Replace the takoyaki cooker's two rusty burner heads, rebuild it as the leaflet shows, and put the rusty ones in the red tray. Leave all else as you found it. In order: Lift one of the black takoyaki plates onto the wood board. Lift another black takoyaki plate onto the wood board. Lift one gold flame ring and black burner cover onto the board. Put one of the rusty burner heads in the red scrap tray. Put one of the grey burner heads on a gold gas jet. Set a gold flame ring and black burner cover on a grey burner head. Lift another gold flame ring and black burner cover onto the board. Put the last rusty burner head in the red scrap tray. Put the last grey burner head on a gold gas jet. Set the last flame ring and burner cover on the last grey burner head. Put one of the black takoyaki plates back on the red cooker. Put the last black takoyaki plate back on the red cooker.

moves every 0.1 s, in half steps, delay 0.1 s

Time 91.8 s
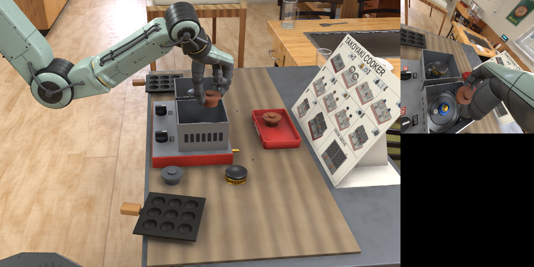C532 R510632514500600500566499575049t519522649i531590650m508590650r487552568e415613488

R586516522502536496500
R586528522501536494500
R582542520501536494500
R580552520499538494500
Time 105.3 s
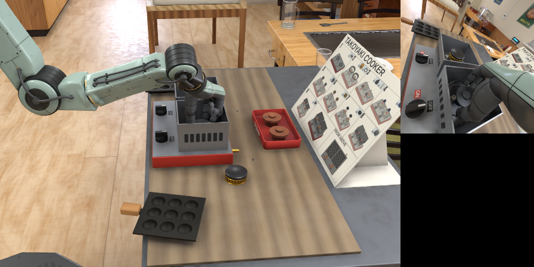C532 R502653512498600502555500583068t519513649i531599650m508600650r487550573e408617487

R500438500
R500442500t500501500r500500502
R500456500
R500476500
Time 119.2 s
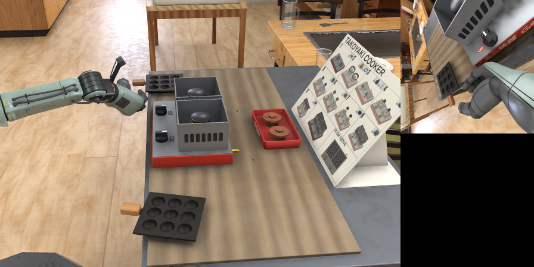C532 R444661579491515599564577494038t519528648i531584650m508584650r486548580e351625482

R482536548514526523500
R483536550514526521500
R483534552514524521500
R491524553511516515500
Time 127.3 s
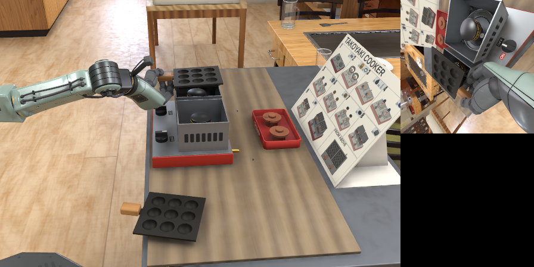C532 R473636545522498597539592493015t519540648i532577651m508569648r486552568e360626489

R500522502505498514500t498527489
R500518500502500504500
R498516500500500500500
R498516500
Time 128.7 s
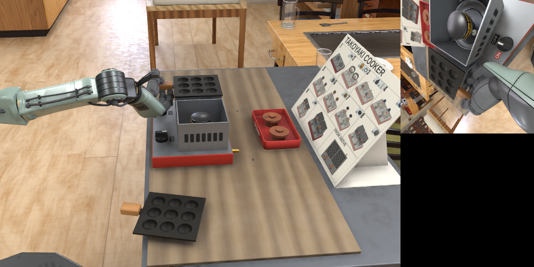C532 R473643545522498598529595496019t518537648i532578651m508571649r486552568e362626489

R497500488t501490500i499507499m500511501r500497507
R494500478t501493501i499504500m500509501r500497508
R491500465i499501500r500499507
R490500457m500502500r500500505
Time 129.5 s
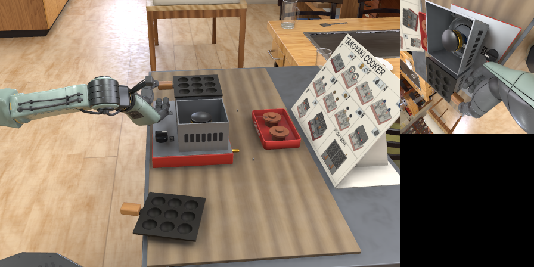C532 R471643534522498598529595496038t519528649i531585650m508584649r486549579e360626490

hold
hold
hold
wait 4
R487502471498504498500
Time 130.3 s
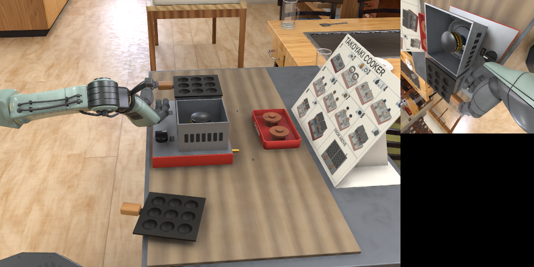C532 R470643533522498598529595496038t519528649i531584650m508584649r486549580e360626490

R472504442496506496500
R463504423498508496500
R455504412498510496500
R455506408497510494500
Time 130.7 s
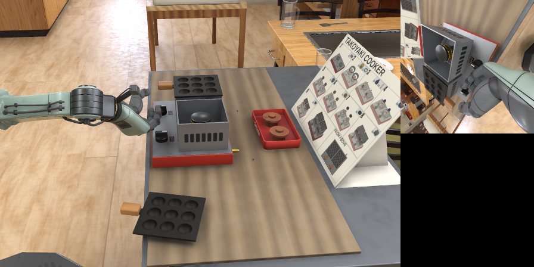C532 R464644520527499596531595492038t519528649i531584650m508584649r486549580e355626492

R455504408497510494500
R455504410498510496500
R457506412498508496500
R459506411498506496500
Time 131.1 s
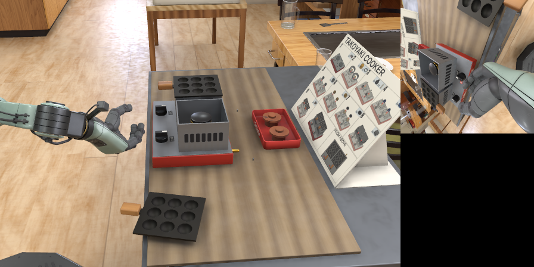C532 R455645499534501594534593487038t519528649i531584650m508584649r486549580e350625498

R459504411498506496500
R459506409498506496500
R459508407498506496500
R467512405
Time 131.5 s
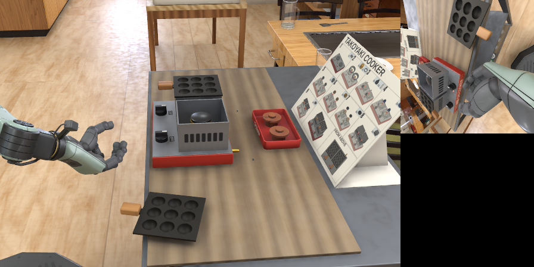C532 R446647479540501592536592483038t519528649i531584650m508584649r486549580e355625501

R477518402500502498500
R491526400500502498500
R503532403500502498500
R515538406500502500500
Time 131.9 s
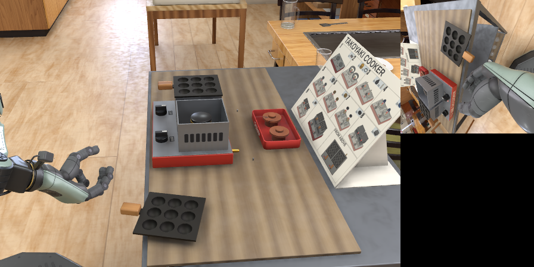C532 R442651460542500591537591483038t519528649i531584650m508584649r486549580e363626491

R524542409
R530544415
R531544421500500500500
R528546431
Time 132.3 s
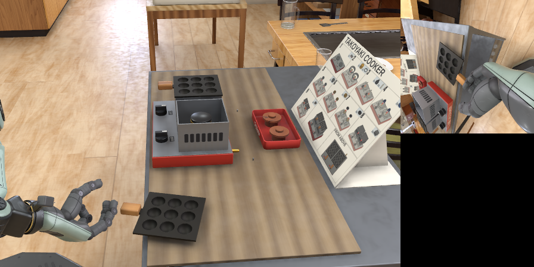C532 R447661437542499591538591484038t519528649i531584650m508584649r486549580e372625472

R521550446
R517548464498502502500
R516530498
R516512523
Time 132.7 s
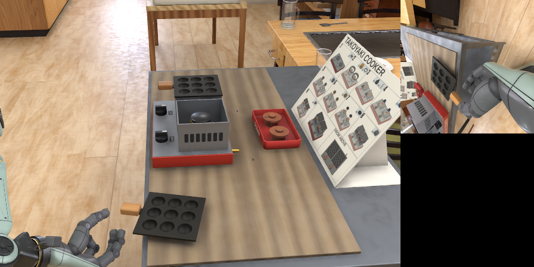C532 R452671427542498591538591485038t519528649i531584650m508584649r486549580e379620456

R510504521
R503500510
hold
hold
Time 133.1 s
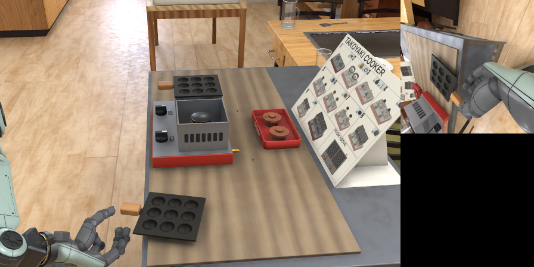C532 R454672431542499591538591484038t519528649i531584650m508584649r486549580e379621459

hold
hold
R507500515
R513500529
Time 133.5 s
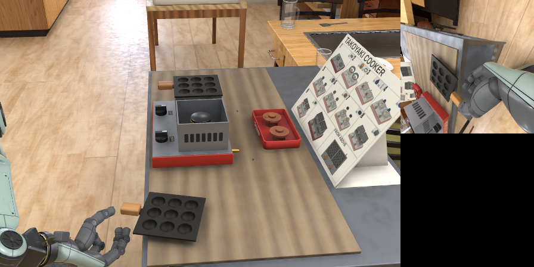C532 R454672431542499591537591483038t519528649i531584650m508584649r486549580e379621459

R513500535
R513500533
R515498529
R512498525
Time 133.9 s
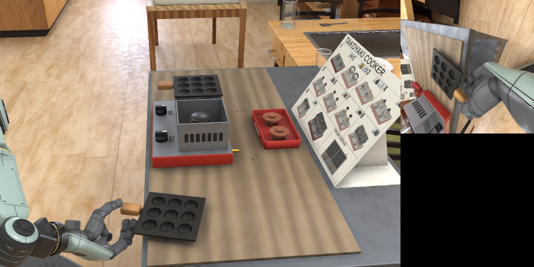C532 R457672438542499591537591483038t519528649i531584650m508584649r486549580e378622464

R507500515
hold
hold
hold
R502498498t501505500i500496500m500497501
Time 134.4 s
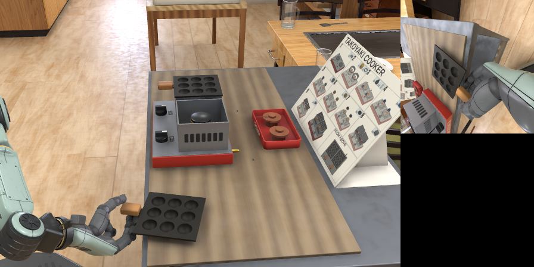C532 R459672441542499591537591484038t519528649i531584650m508584649r486549580e377623467

R504496498t501508500i500492500m500494501
Rt500510500i500490500m500491500
R502500500t500511500i500492500m500490500
Rt500504499i500500499m500494499
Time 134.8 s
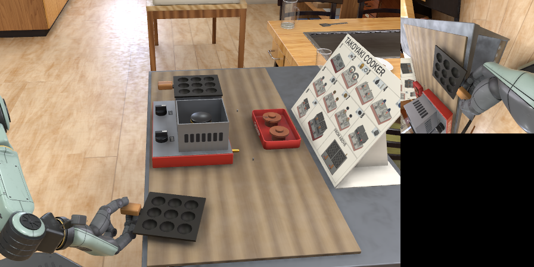C532 R459672441542499591537591484023t520536649i531579651m508576650r486549580e378623467

Rt500499500m500495500
Rt501512496i498489497m500496498r500500498
Rt502524493i498482496m499492496r500500496
Rt503532487i497478494m499488493
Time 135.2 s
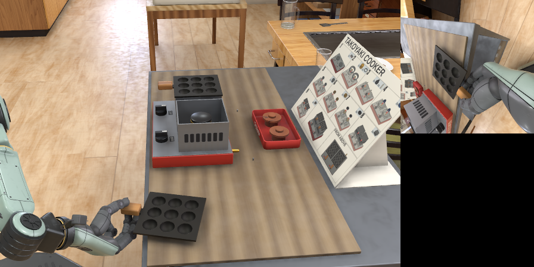C532 R459672441542499591537591484017t520538649i531578650m508570649r486549579e378623466

Rt503531488m499490495r500500496
Ri497479493r500500497
Rt502530488r500500497
R500498500r500501497
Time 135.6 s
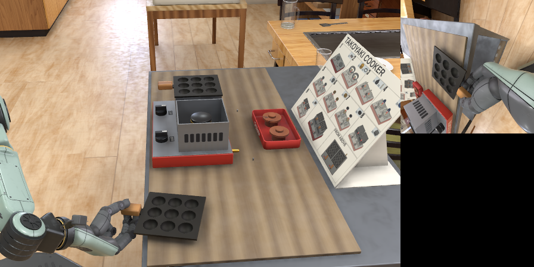C532 R459672441542499591537591484015t520540648i531578651m507569648r486549574e378623466

R500494500
R500490500i497478493r500501497
R500482502
R498474502r500501497
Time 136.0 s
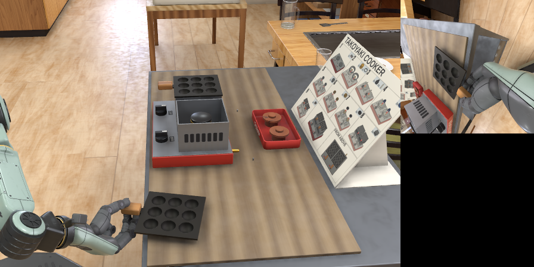C532 R459670441543499590536592484015t521540648i531579651m507569648r486550570e378623467

R498470500502500498500
R500470500
R500478500500500496500t499530488r500501499
R500490500
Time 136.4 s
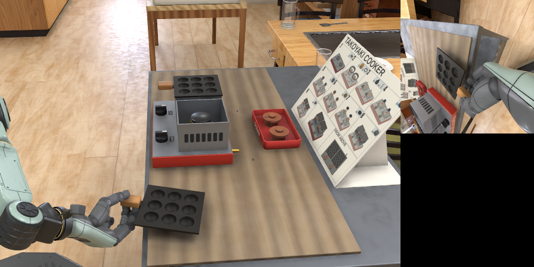C532 R459665441543499590536592484015t522540648i531579651m507568648r486551568e377623468

hold
Rt498529488m500492497
R500494502
R501470510
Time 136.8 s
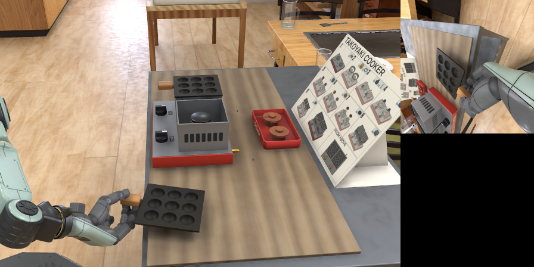C532 R459664441543499590536592484015t522540648i531579651m507568648r486552567e377623468

R504444522499498494500
R513434549499494494500
R519438575502492496500t497529488i497476492
R522440584502492496500
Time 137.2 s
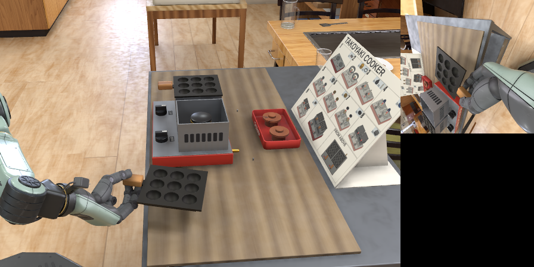C532 R461653449541499591537591484015t522540648i531579651m507568648r486552567e375624472

R522440584502492496500
R522440584504492496500
R522442584504492496500
R524446586502492496500t496529488m500493497
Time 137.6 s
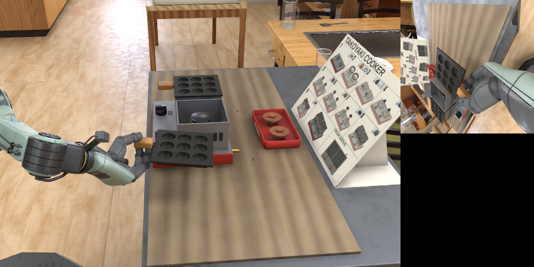C532 R466640468535499594538592487015t522540648i530579651m507568648r486552567e372626480

R524450588502492496500
R525462594504492496500
R525474596504492496500
R527490598502492496500
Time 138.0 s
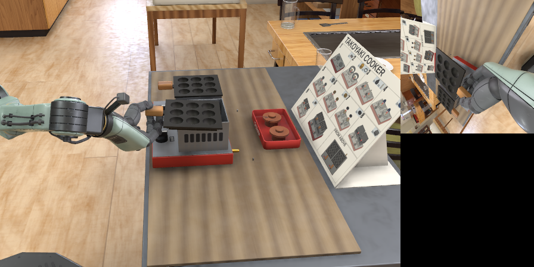C532 R471631489529498596539592490015t521540648i530579651m507568648r486552567e370626485

R527504594502494496500
R518520567502496498500t495529488
R509530535
R503522512
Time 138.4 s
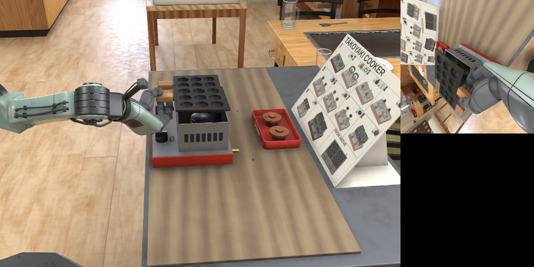C532 R476632506525497597539592493015t521540648i530579651m507569648r486552567e369626487

R502508502
R500500500500500496500
hold
R500498500
